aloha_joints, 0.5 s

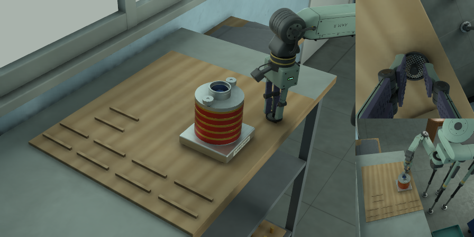R joints 89 98 -76 142 -74 93 -7, 503 -85 45, 0 0 -100, -87 49 0, 24. Torso joints 618. Base. Camera 88 918 780, 48 -65 -59, -81 -59 -1
[1.560, 1.708, -1.319, 2.476, -1.288, 1.615, -0.114, 0.20, 0.618, 0.000, 0.000, 0.000]

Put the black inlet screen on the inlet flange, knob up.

[1.560, 1.707, -1.319, 2.476, -1.288, 1.616, -0.116, 0.00, 0.618, 0.000, 0.000, 0.000]
